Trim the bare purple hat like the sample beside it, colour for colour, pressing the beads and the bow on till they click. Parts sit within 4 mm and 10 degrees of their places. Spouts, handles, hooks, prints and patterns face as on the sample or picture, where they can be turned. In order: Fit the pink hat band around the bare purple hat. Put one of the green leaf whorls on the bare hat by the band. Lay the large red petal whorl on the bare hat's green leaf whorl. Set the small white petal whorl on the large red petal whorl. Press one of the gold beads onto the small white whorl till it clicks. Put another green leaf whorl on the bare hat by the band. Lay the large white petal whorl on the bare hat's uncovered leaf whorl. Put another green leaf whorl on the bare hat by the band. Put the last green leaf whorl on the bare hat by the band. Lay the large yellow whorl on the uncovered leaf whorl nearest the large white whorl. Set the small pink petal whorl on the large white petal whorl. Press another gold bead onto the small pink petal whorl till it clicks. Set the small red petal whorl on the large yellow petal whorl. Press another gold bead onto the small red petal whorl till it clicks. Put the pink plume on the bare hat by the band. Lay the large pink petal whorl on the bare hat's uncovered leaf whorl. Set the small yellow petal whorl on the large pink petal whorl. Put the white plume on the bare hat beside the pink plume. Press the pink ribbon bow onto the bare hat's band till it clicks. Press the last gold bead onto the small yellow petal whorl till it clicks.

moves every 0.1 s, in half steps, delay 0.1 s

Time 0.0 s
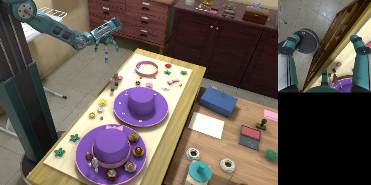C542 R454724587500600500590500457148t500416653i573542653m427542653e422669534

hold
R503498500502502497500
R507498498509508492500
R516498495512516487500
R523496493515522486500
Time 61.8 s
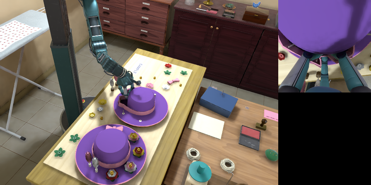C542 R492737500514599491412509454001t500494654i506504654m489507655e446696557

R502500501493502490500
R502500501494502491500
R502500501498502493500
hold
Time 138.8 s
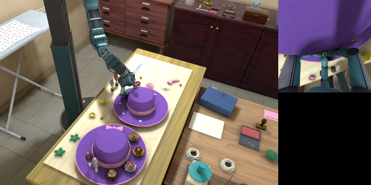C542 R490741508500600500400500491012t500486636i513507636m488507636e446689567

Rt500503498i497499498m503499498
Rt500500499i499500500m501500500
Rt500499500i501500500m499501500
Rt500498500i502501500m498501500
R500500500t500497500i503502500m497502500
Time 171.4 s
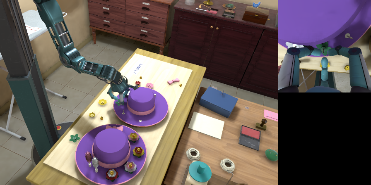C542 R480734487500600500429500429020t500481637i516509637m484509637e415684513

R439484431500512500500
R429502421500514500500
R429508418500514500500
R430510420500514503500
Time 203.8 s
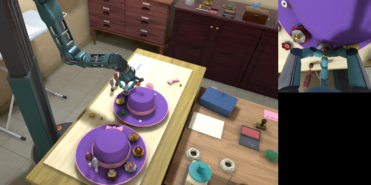C542 R490734507500600500414500449010t500487635i511506636m488507636e414685521

Rm523486477
R500504500
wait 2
R500510500
R500518500
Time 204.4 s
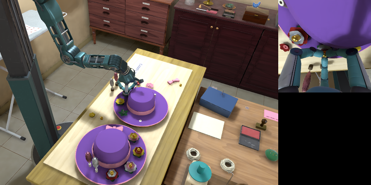C542 R490736507500600500414500449010t500487635i511506636m488507636e414685521

R500524500
R500530500
R500534500
R500540500
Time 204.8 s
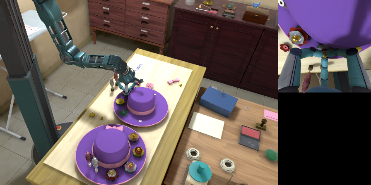C542 R491736507502600500414501449010t500487634i511506635m488507635e414685521

Rm523487480
hold
R500536500
hold
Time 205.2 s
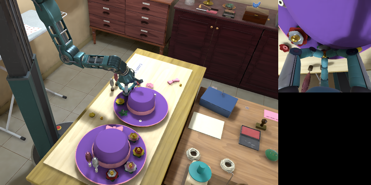C542 R490736507502600500414502449011t500487633i511507634m487507634e414685521

hold
R500528500
R500520500
R500514500
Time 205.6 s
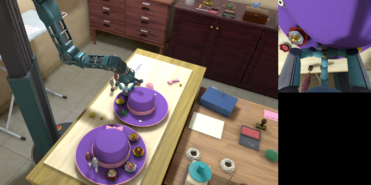C542 R490736507502600500414502449010t500487634i511507634m487507634e414685521

R500506500
R500498500
R500494500
R500494500
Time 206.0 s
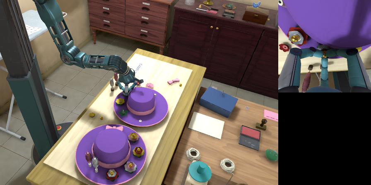C542 R490736507500600500414500449010t500487635i511506635m488507635e414685521

R500494500i477487477m523487477
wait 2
Rt500509494i487492490m513492490
Rt500499500i499500500m501500500
Ri501500500m499500500
Rt500498500i502501500m498501500
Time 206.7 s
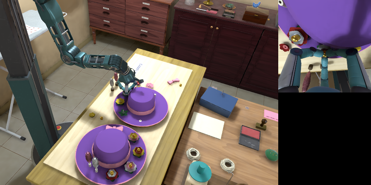C542 R490735507500600500414500449010t500487636i511506637m488507637e414685521

Rt500497500
Rt500496500i504502500m497502500
hold
Rt500498501i503502500
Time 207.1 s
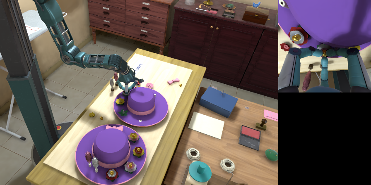C542 R491735507500600500414500449015t500484636i513507637m486508637e414685521

hold
Rt500499501
R499490502
R500472503
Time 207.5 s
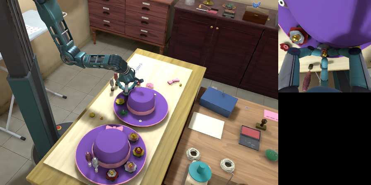C542 R490735507500600500414500449020t500482637i516509637m484509637e414685521

R506460512500494500500
R514456528500482500500
R522466544500474500500
R529484555500468500500
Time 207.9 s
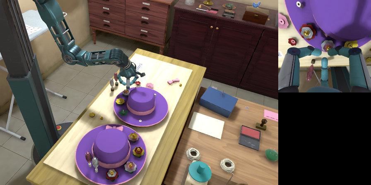C542 R492727511500600500419500442020t500482637i516509637m484509637e416684521

R531504559500466500500
R531516559500466500500
R530522560502466501500
R530524560502466501500
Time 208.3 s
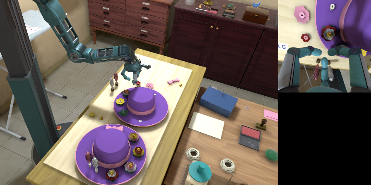C542 R499728524500600499436499424020t500482637i516509637m484509637e423682523

R530526560501468498500
R530532560501468498500
R526534552501472498500
R518532536500482500500
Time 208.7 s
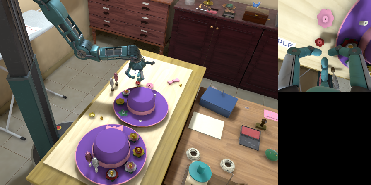C542 R506734537500600500456500410020t500482637i516509637m484509637e431679526

R510524517500490500500
R504512505
R500502500
hold
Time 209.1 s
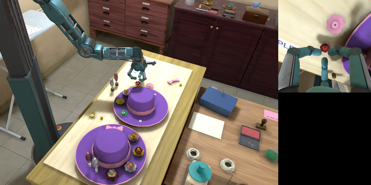C542 R508738540500600500462500407020t500482637i516509637m484509637e435676527

hold
hold
R501522498500498500500
R500542497
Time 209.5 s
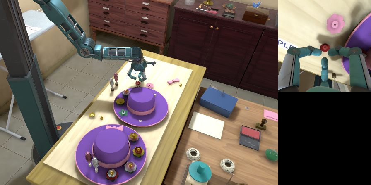C542 R507739540500600500462500407020t500482637i516509637m484509637e435676527

R500546497500498500500
R501536498
R500520500
hold
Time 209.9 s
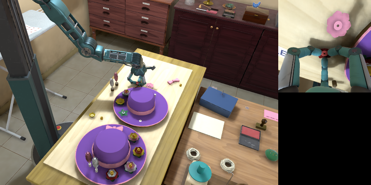C542 R507748540500600500463500407020t500482637i516509637m484509637e437675527

hold
R500500500
hold
hold
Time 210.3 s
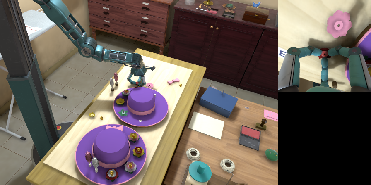C542 R507748540500600500463500407020t500482637i516509637m484509637e437675527

Rt500502500i498499500m502499500
Rt500505500i496497500m504497500
Rt500505500
Rt500505500i495497500m505497500
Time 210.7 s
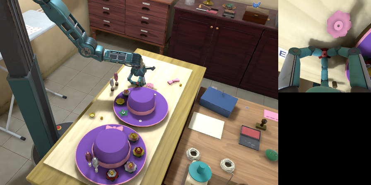C542 R507748540500600500463500407015t500485637i514508637m486508637e437675527

Rt500500499i500500499m502499500
Rt500502498i497498497m503498498
Rt500504496i494496495m505497495
hold
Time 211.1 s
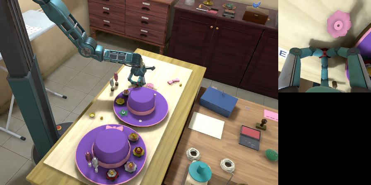C542 R507748540500600500463500407012t500485636i513508637m488507637e437675527

Ri495497497m504498497
hold
hold
R500482497
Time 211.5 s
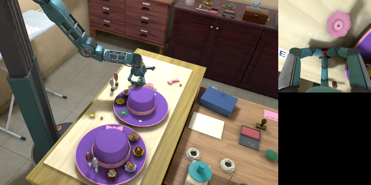C542 R507748540500600500463500407012t500486636i513508637m488507636e437675527

R498460493
R488442476
R478434456
R469434439
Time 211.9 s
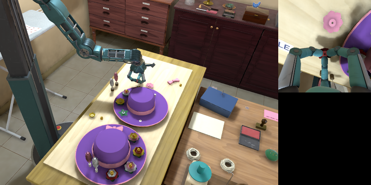C542 R506739536500600500463500407012t500486636i513508637m488507636e434677526

R465438431i494496496m505497496
R462446424t500505497i493496495m506496495
R462452421500502500500
R462458418500504500500i493495495
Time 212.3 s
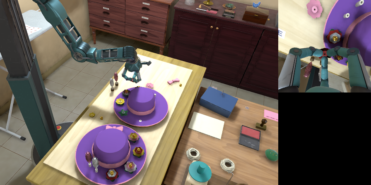C542 R498726521501600500463500407012t500486636i513508637m488507636e429679521

R461462415500504500500
R458478413502504497500
R456496412502504494500
R457514415501506496500
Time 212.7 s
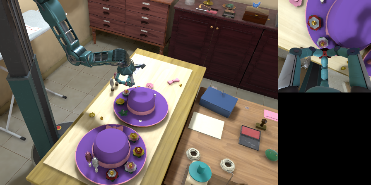C542 R488720501504600502460503408012t500486636i513508637m488507636e422681513

R462524424500506500500t500503498i495496497m504497497
R476526452498504506500i495496497
R491522478496502509500i495496497
R499514494497500508500
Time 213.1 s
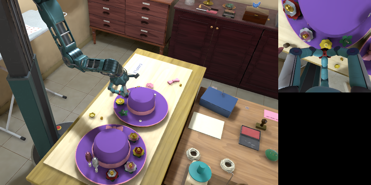C542 R482724490503600501457502410012t500486636i513507637m488507636e420681510

hold
hold
hold
hold
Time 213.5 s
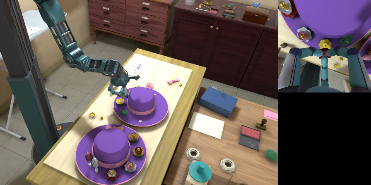C542 R482725489500600500457500410012t500486636i513507637m488507636e421681509

hold
hold
R500524500
R498546499
R498546499
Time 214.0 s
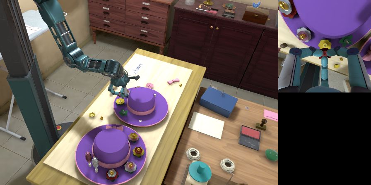C542 R482727489500600500457500410012t500486636i513507637m488507636e421681509

R498534499
R500530500
R500528500
R500516500i495496496
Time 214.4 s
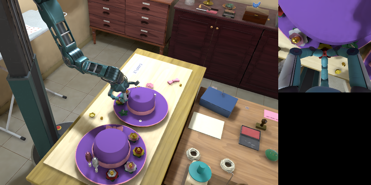C542 R482735489500600500457500410012t500486636i513507637m488507636e420681510

hold
hold
Rt500502499i496497497m503498498
Rt500501499i499499499m501499499
Rt500499500i501500500m499500500
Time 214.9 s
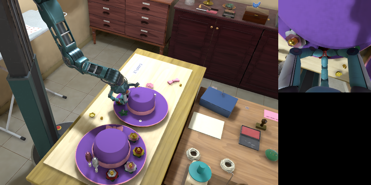C542 R482737489500600500457500410012t500486636i513507637m488507636e420681510

Rt500498500i501501500m499501500
Rt500497500i502501500m498501500
Rt500497500i503502500m497502500
Rm497502500
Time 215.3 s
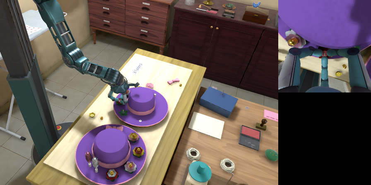C542 R482737489500600500457500410015t500483636i514508637m487507636e420681510

hold
R500498500
R500482500
R500464500
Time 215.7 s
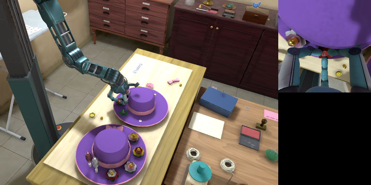C542 R482737489500600500457500410020t500482636i516509637m484509636e420681510

R500458500
R500464500
R500480500
hold
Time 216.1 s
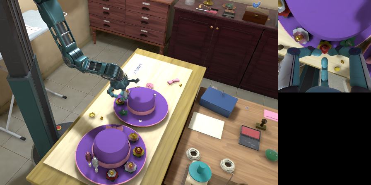C542 R482730489500600500457500410020t500482636i516509637m484509636e420681510

hold
hold
hold
R495500496500506500500
R492502491500512500500
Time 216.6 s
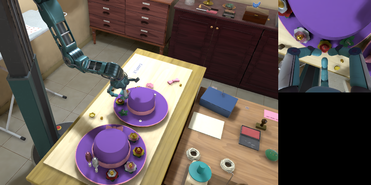C542 R482729489500600500457500410020t500482636i516509637m484509636e420681510

R487504488500516500500
R483504482500520500500
R478506476500526500500
R472508471500532500500
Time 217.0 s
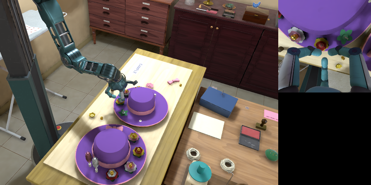C542 R479730486500600500445500416020t500482636i516509637m484509636e418682510

R470508470500536500500
R471508468500538500500
R471508468499538502500
R470508470499536502500
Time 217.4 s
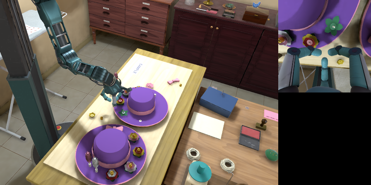C542 R472731479500600501425501434020t500482636i516509637m484509636e412684511

R470510470498536499500
R471510468498538499500
R470508467500538500500
R471508468500536500500
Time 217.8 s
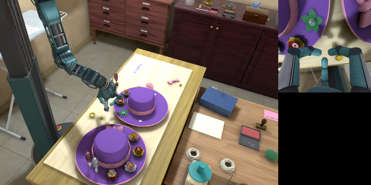C542 R466733472500600500409500458020t500482636i516509637m484509636e406686513

R472512471499534502500
R473514472499534502500
R478516476500528500500
R484518485500520500500
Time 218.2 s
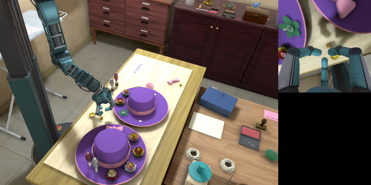C542 R460736466500600500402500482020t500482636i516509637m484509636e403686514

R490514493
hold
hold
hold
hold
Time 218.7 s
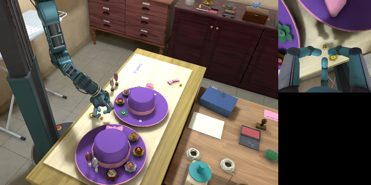C542 R458738464500600500401500488020t500482636i516509637m484509636e402687515

R501520498
R502540497
R502544497
R501536498
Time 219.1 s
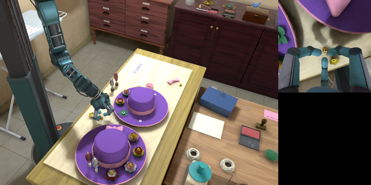C542 R459744464500600501401500488020t500482636i516509637m484509636e402687515

R500520500
hold
R500500500
hold
hold
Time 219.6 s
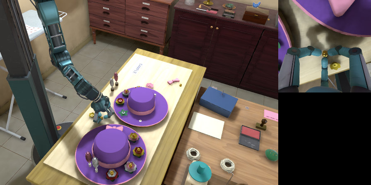C542 R459747464500600500401500488020t500482636i516509637m484509636e402687515

Rt500505500i495497499m504498500
hold
Rt500505500m504498500
Rt500504500i496497500m504498500
Rt500500499i499499499m501499499
Rt500501498i496498497m503498497
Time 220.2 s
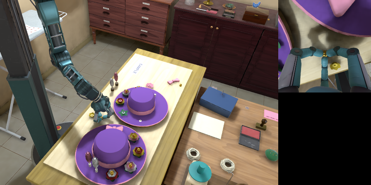C542 R459747464500600500401500488011t500487637i512507637m488507637e402687515

Rt500502497i496498496m504498496
Rt500503498i495497497m505497497
hold
Ri496498498
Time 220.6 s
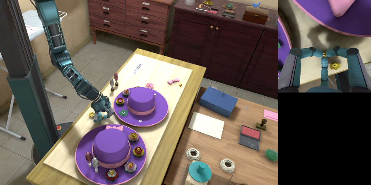C542 R459747464500600500401500488010t500487635i512507636m488507636e402687515

hold
Rt500503498i495497497m505497497
Rt500504498
R502492501i494496496m506496496
R504472505500498500500
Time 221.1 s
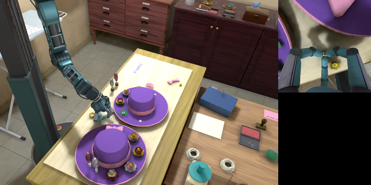C542 R459747464500600500401500488010t500487636i511507636m488507636e402687515

R514456515500488500500
R530452533500476500500
R543456545500468500500
R547462551500466500500
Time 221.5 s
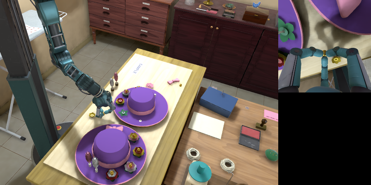C542 R462739467500600500402500479010t500487636i511506636m488507636e403686515

R547464553500464500500
R547466553500464500500
R549466552500464500500
R547468551503464500500
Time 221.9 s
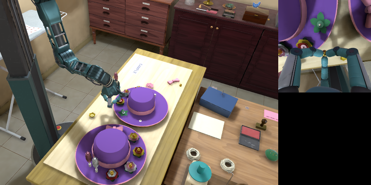C542 R472731479500600499411500454010t500487636i511506636m488507636e408685514

R542476544503470500500
R532492534500478500500
R519502522500486500500
R508502509
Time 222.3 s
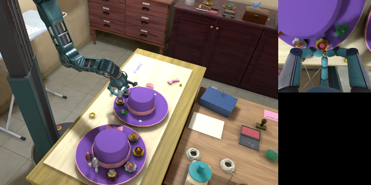C542 R481727488500600499423500436010t500487636i511506636m488507636e415684513

hold
R498500499501500498500
hold
hold
